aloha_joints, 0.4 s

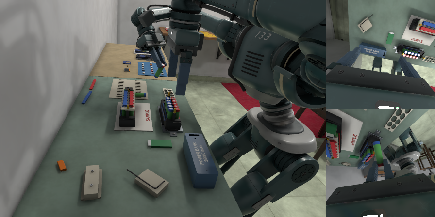R joints 110 57 -111 103 -39 85 -96, 364 -188 170, -44 49 -75, -72 -69 -3, 17. L joints 119 47 -95 114 -66 97 -112, 378 175 239, 0 0 -100, 0 -100 0, 110. Torso joints 322. Base. Camera 488 665 417, -16 -87 -46, -99 12 11
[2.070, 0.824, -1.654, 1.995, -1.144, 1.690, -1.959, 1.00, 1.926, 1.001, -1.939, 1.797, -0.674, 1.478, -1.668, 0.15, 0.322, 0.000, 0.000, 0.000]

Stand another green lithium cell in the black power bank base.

[2.070, 0.824, -1.654, 1.994, -1.145, 1.690, -1.959, 1.00, 1.778, 1.081, -1.911, 1.989, -0.399, 1.130, -1.572, 0.09, 0.322, 0.000, 0.000, 0.000]
